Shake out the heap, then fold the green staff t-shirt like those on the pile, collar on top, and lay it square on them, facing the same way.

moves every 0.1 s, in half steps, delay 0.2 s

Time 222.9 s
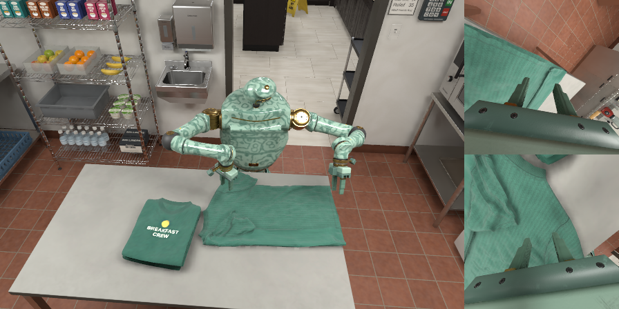C542 R493798521500600500428500569042e426749550 L625794508497586450530453417048e666772591

B460500500
B452500500
B452500501
B460500501
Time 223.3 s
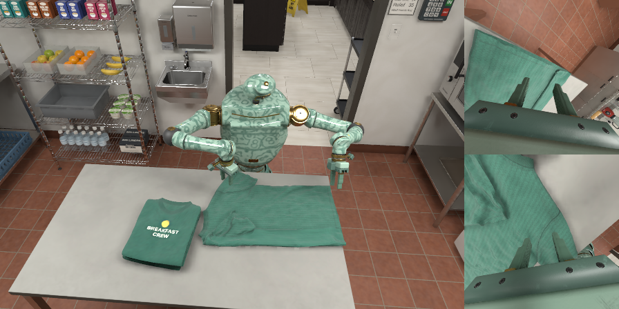C542 R493798536500600500428500569042e427749564 L625793523497586450530453417048e666772606

B474500500
hold
hold
hold
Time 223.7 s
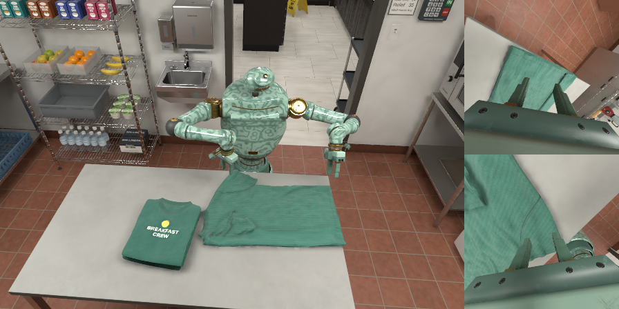C542 R493798548500600500428500569042e427749576 L625793536497586449530453417048e666772618

hold
hold
R500498502
hold
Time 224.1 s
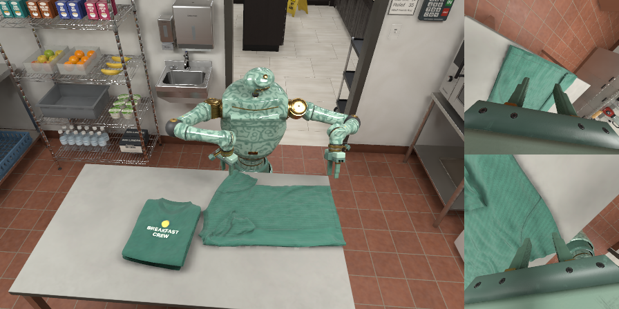C542 R493798547500600500428500569042e427749576 L625793534497586450530453417048e666772617

hold
hold
R503500515500496500500 L498500508506504499500
R508502528500494500503 L499504514513510497500
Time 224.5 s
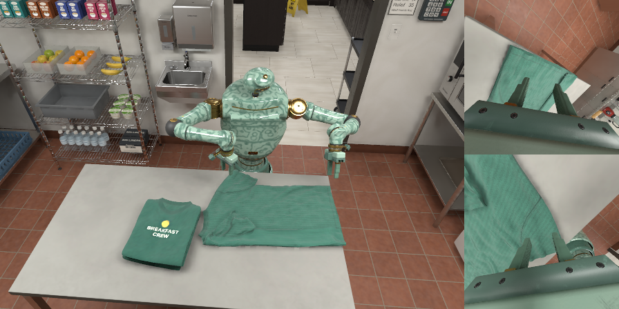C542 R493798547500600500428500569042e427749576 L625794534497586450530453417048e666772617

R513506544500490500500 L500510520520514494500
R516510552500488500500 L499516524526518493500
R515516554500486500500 L499522526530520492500
R514522550500484500500 L499528524530520492500
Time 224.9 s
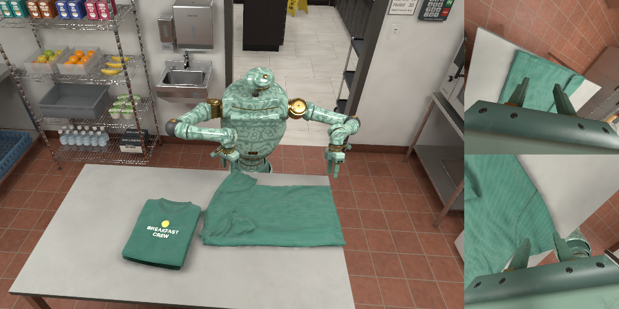C542 R495799554500600500424500565045e426749576 L625795537496591460522462410048e665772616

R513528546500484500500 L499534522530520492500
R511530543500486500500 L499538522528520492497
R510532539500486500500 L499540522528518492500
R509536535500486500500 L498542520528518494500
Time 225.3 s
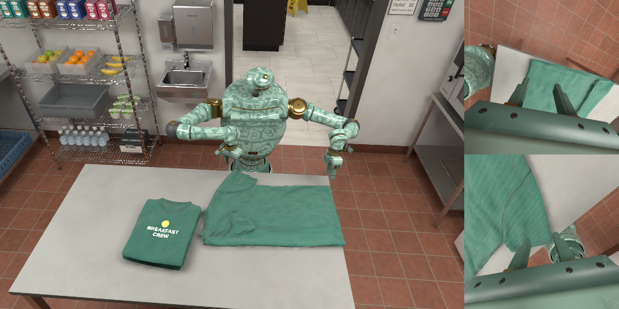C542 R498804564500600500417500556045e426752575 L625802542497598482506482402048e663773610

R508546530502490500500 L499554514521514496500
R507552526500494500500 L498560510511508496500
R504546519 L498554508
R501534515 L497540505
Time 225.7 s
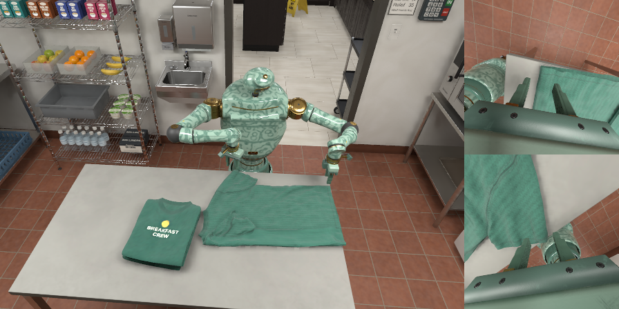C542 R500813571500600500413500549045e427757574 L625812546499600499494499400045e661775606

R501518506 L497520504500500500500
hold
hold
hold
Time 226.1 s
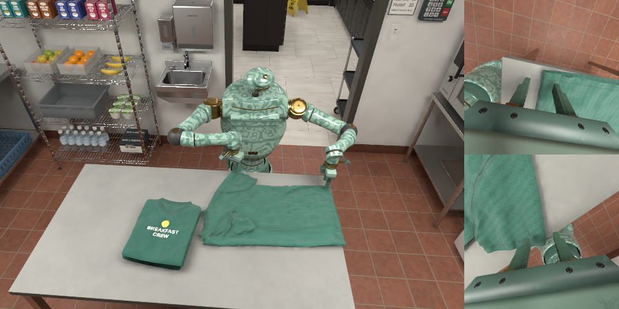C542 R501820573500600500412500548045e428762574 L624820547500600500493500400045e661779607

hold
R500502500 L500504500
R500508500 L500508500
R500516500 L502514500
R500520502 L502518500
R500522502 L500522500
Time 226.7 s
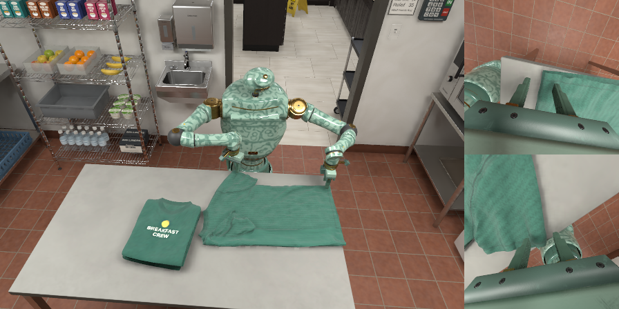C542 R501821573500600500412500548045e428762574 L624821546500600500493500400045e661780607

R500520500 L500520500
R500516500 L500516500
R500512500 L500512500
hold
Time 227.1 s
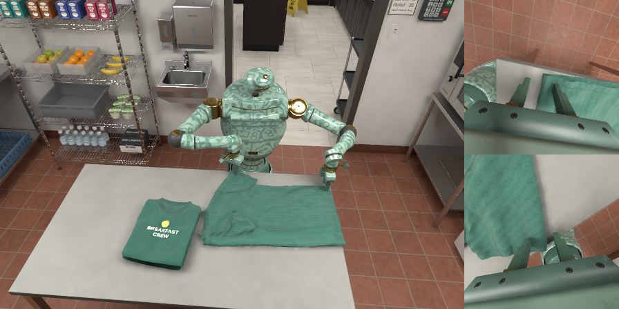C542 R501826573500600500412500548045e428765574 L624826546500600500493500400045e660782608

hold
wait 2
R500500500500500500494 L500502502502500500494
hold
L500502500500500500500
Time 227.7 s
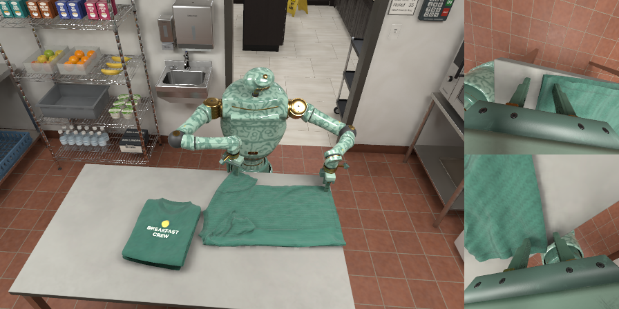C542 R501827573500600500412500548044e428766574 L624826546500600500493500400045e660782608

hold
hold
hold
R500498500500500500493 L502502500502500500494
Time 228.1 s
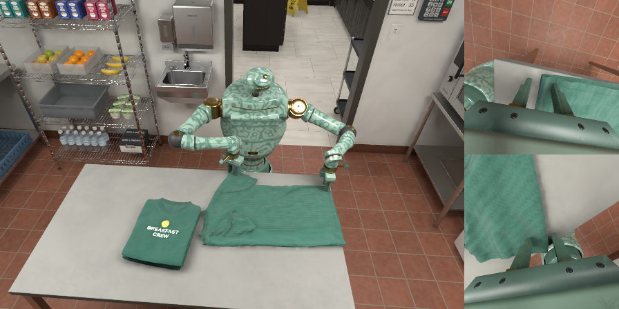C542 R501827573500600500412500548039e428766574 L624826546500600499493499400039e660782608

hold
L500502500
R502500500
R502500500500500500494 L500502502500500500493
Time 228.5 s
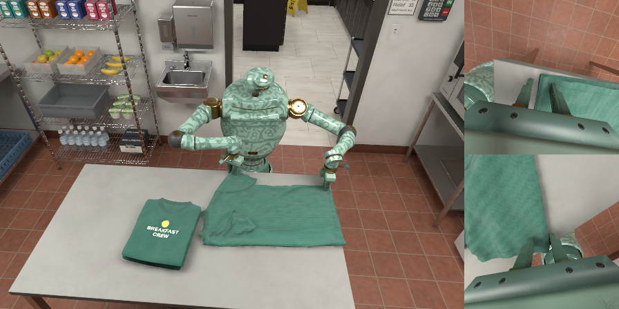C542 R501827573500600500412500548032e428766574 L624826546500600500493500400033e660782608

L500502500
hold
hold
R500500500500500500492 L500502502500500500492
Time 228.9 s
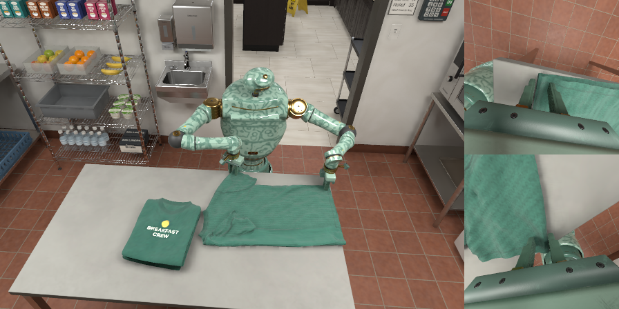C542 R501827573500600500412500548026e428766574 L624826546500600500493500400026e660782608

hold
L502502500
R502498500
hold
hold
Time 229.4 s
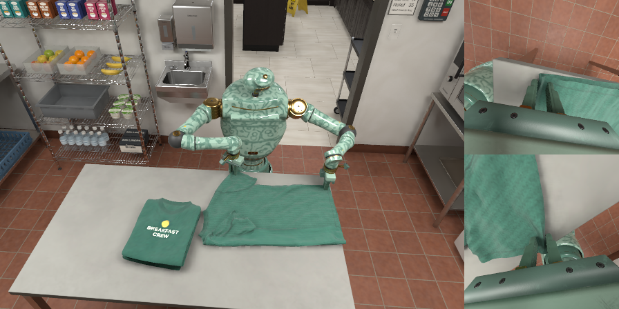C542 R501827573500600500412500548018e428766573 L624826546500600499493499400018e660782608

R500500500500500500493 L500502502502498498494
hold
L500502500500500500500
hold
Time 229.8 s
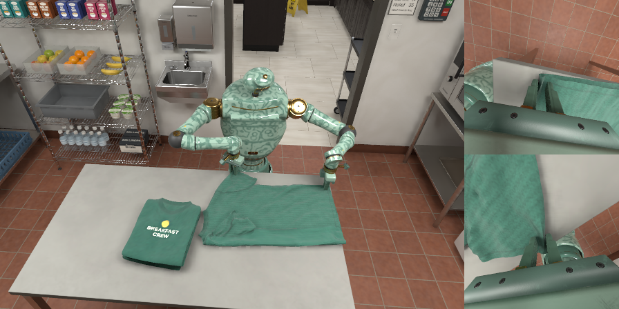C542 R501827572500600500412500548011e429766573 L624826546500600500493500400013e660782608

hold
hold
R500500500500500500496 L502502500500500500495
hold
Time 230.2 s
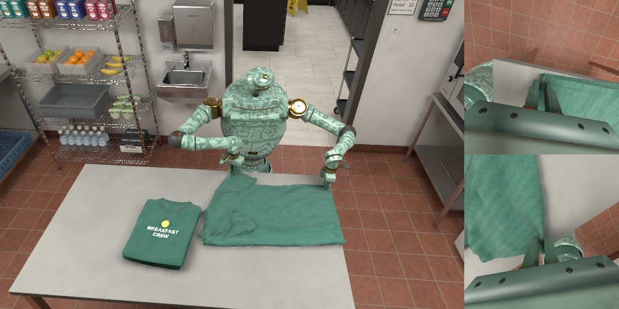C542 R501827572500600500412500548011e429766573 L624826545500600500493500400012e660782608

hold
R502498500500500500503 L500502502502500500503
R502498500500500500495 L500502502502500500495
L500502500
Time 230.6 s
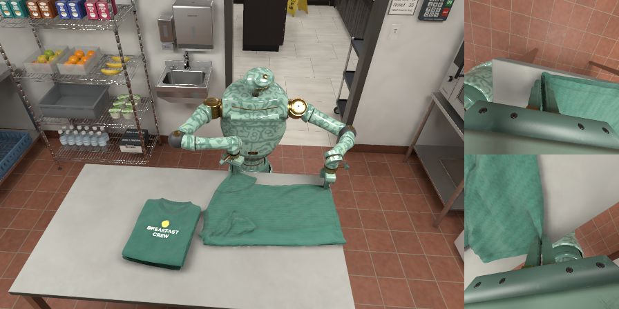C542 R501827572500600500412500548006e429766573 L624826545500600500493500400007e660782608

R500500500
hold
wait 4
R500488498 L500496500
R501476496 L500490498
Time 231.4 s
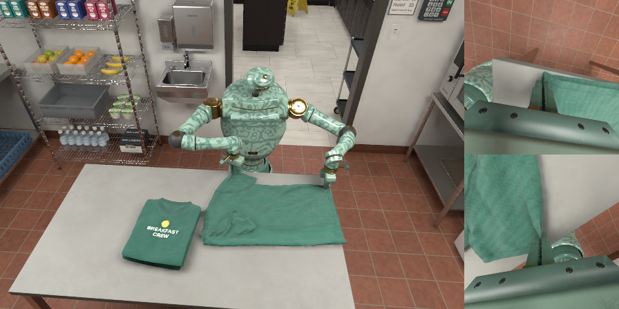C542 R501827572500600500412500548003e429766573 L624826545499600500493500400002e660782607

R500462492 L500484498
R499454487 L500480498
R500450480500496500500 L501480496
R499454473500492500500 L501484496
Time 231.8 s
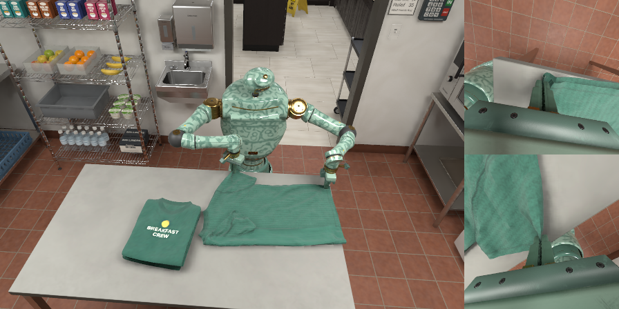C542 R501822571500600500412500548003e429763573 L624825545500600500493500400002e660782607

R501458467500492500500 L499488496
R500462463500492500500 L499488496
R500464459500492500500 L501490496
R500466459500492500500 L501492496
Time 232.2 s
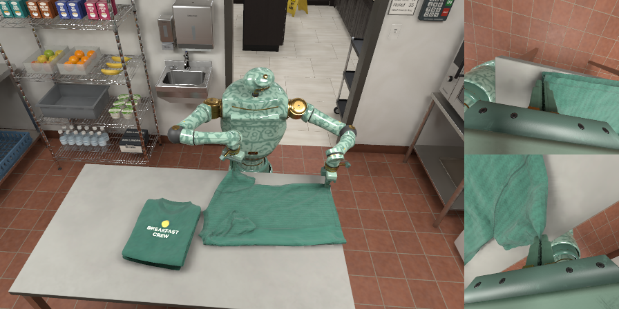C542 R501811565500600500410500544003e429755573 L624821544500600500493500400002e660780605

R498466459500492500500 L499492494
R498466459498492500500 L499490494
R500466459498490500500 L501490496
R500466459500488500500 L501490496
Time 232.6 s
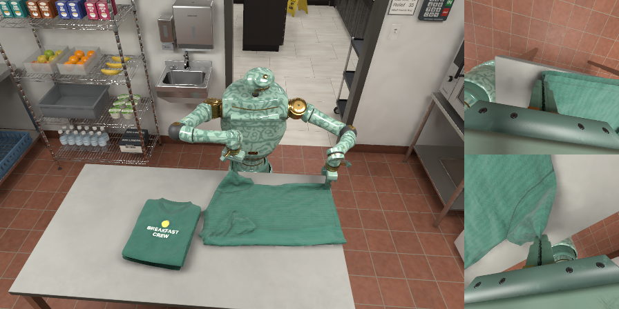C542 R501805557500600500408500539003e430752573 L624819543500600500493500400002e659780604

R500466459500486500500 L501492494
R500468459498486500500 L500492492
R501468457498486500500 L500490492
R500468459500486500500 L499490494
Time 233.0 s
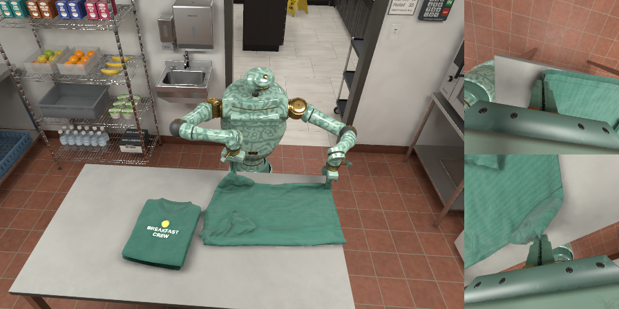C542 R501798548500600501405500531003e433747572 L624818541499600500493500400002e659779603

R501474467500490500500 L499494494
R499482475498492500500 L499496496
R499490487
hold
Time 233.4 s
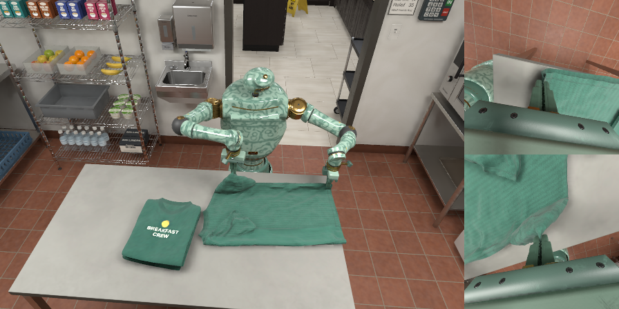C542 R502792539500600501403500522003e437742572 L624816540500600500493500400002e658779601

hold
hold
R500500500
hold
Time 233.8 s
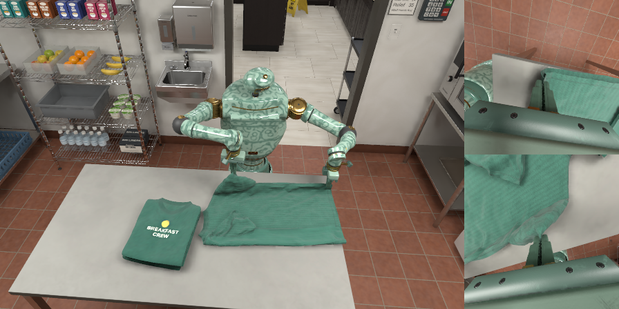C542 R501791537500600500402501520003e437742572 L624816539500600500493500400002e658779601

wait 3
B503500500
B507500500
B511500500
L500500498 B514500500
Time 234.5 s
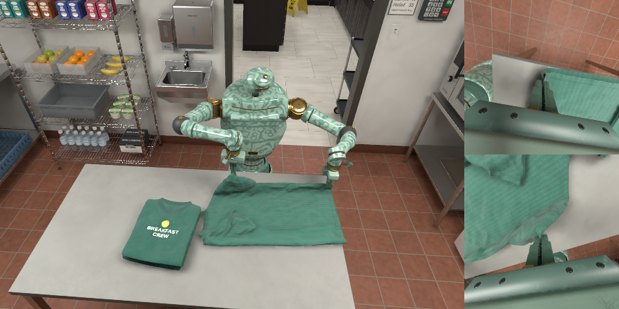C542 R502791536500600500402501520003e437742570 L624816538500600500493500400002e658779600

B517500500
B520500500
B521500500
B521500501
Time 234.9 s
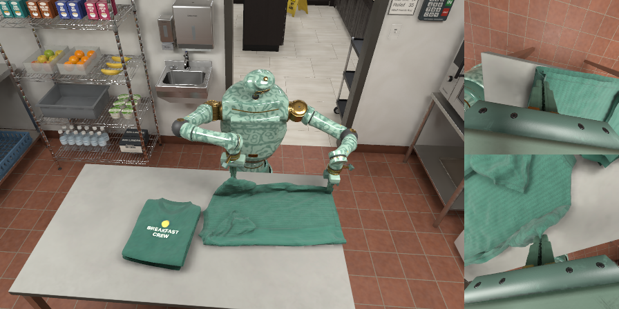C542 R501791529500600500402501520003e437742563 L624816531500600500493500400002e658779593

B521500501
B520500500
B518500500
B514500500
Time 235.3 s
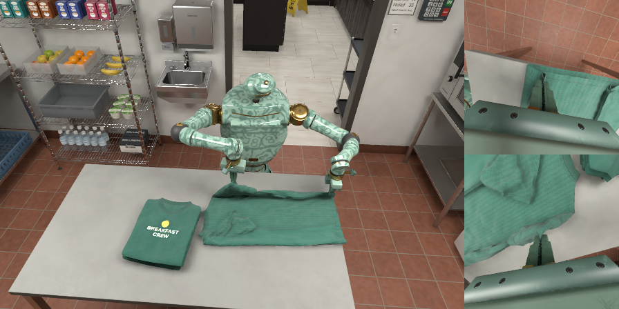C542 R502791520500600500402500520003e437742554 L624816522499600500493500400002e658779584

B510500500
B507500500
hold
hold
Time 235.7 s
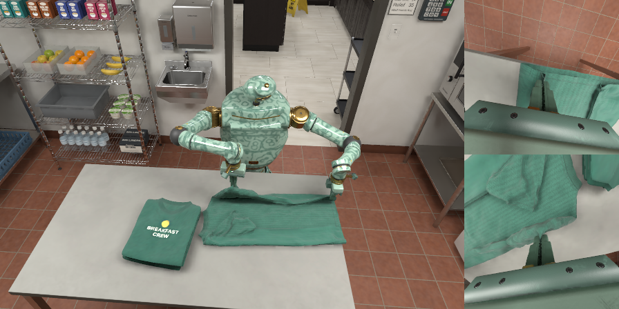C542 R502791515500600500402500520003e437742549 L624816517500600500493500400002e658779579

hold
hold
hold
hold
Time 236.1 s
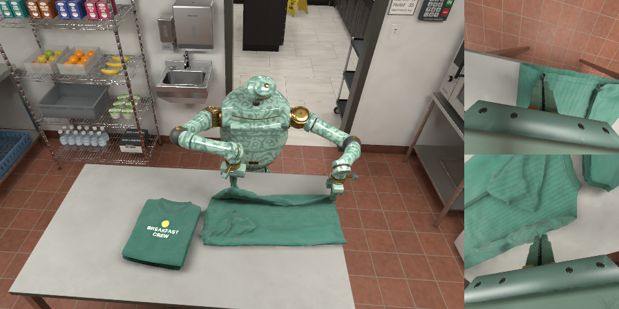C542 R502791515500600500402501520003e437742549 L624816517500600500493500400002e658779579

R500498500
R500502492500496500500 L500500500
R499508484500492500500 L498500498
R500514471500488500500 L497502495
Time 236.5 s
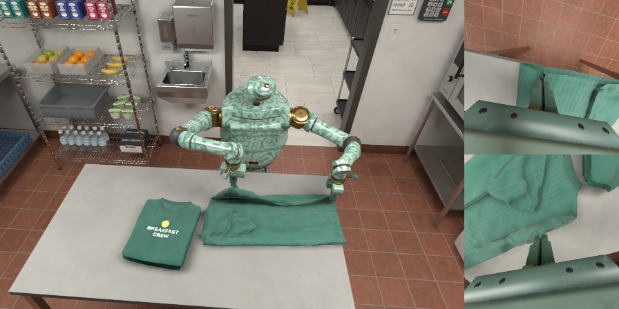C542 R502791515500600500402501520003e437742549 L624816517500600500493500400002e658779579

R500518463498486500500 L497504493
R500522459498484500500 L498504491
R500524459500482500500 L497504493
R498524461500482500500 L497504493
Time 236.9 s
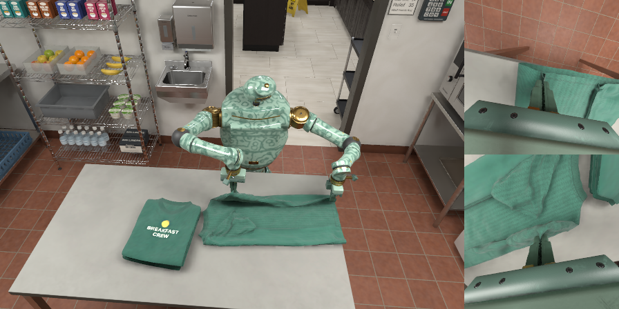C542 R502795507501600500400501509003e441743547 L624817516499600500493500400002e657779578

R500524461498484502500 L497504493
R500526461498484502500 L499504494
R500528461498482500500 L499506494
R500528463498484500500 L499506494
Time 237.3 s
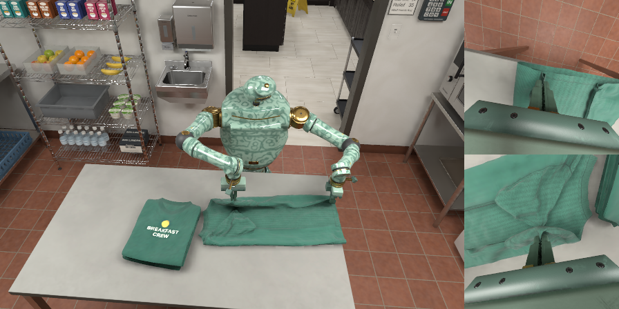C542 R502800498500600500400500497003e446746545 L624818514500600500493500400002e656780577

R499528465500484500500 L499504496
R501530465500486500500 L501504496
R501532465498486500500 L501506494
R501534467498486500500 L501508494
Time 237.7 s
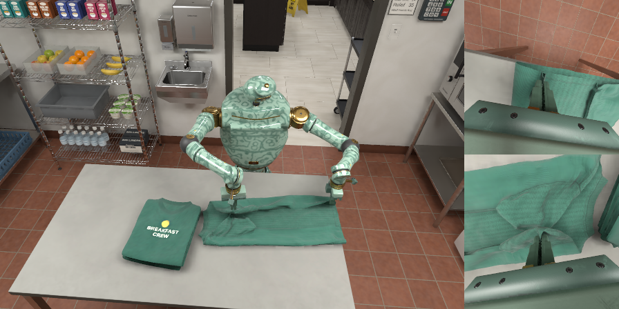C542 R502806491500600501401500486003e449748543 L624819513500600500493500400002e655781576

R499534467498484500500 L501508496
R502534472500486500500 L501508496
R501534474498486500500 L503508496
R500530480498488500500 L500508498
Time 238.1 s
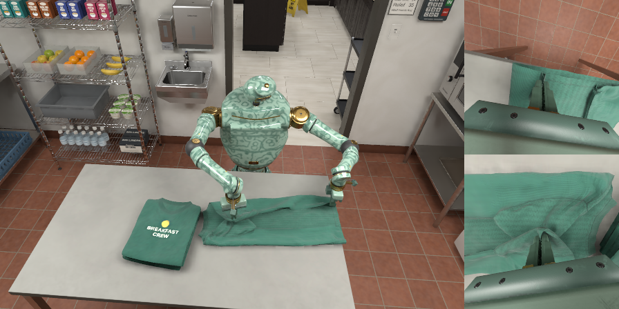C542 R502813484500600500403500476003e455753541 L624821511499600500493500400002e654782575

R501522486 L500508498
R499512494500496500500
R500502500500498502500
hold
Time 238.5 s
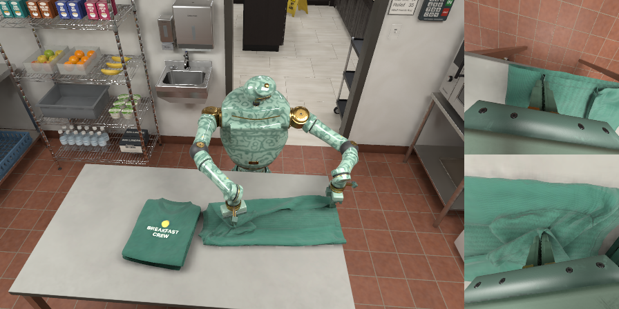C542 R502819480501600500405501469003e460757540 L624823511499600500493500400002e654783575

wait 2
R500500500
R499494504
R499486514500502500500
R499474524500506500500
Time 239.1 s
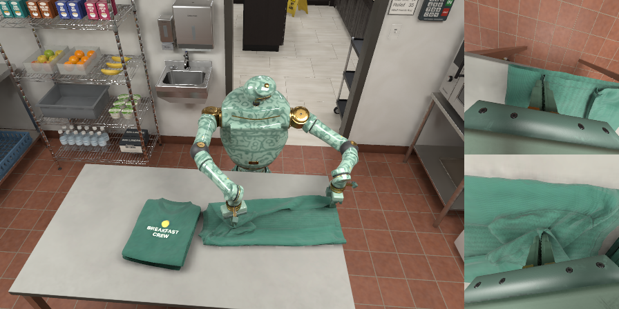C542 R502819480500600500405500469003e461757540 L624823511499600500493500400002e654783575

R499464536500510498500
R497458542500510498500
R497456544500510500500
R499456545502512500500
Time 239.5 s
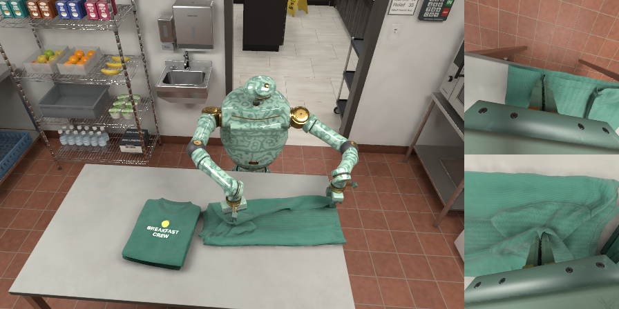C542 R502815485500600500404500473003e456754541 L624823511499600500493500400002e654783575

R498458547502512500500
R498458547502510500500
R497460546502510500500
R497460546502512500500
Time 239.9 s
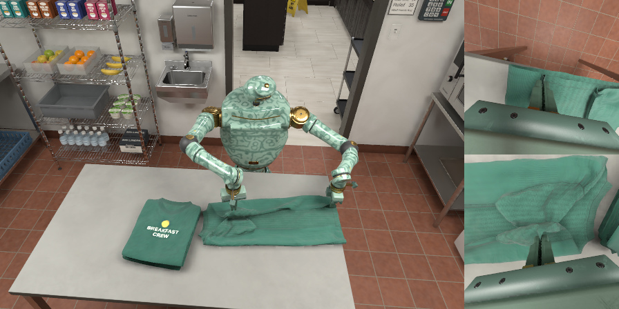C542 R501805495500600499402500482003e446747544 L624823511499600500493500400002e654783575

R499458545500512500500
R499456545500512500500
R497456542500512500500
R499458545502512500500
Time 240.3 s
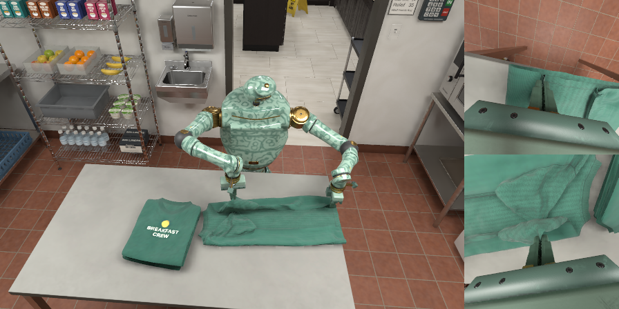C542 R501797503500600499401500489003e442744546 L624823511499600500493500400002e654783575

R498462547502512500500
R497472553502512500500
R498484557500514500500
R498496559500514500500
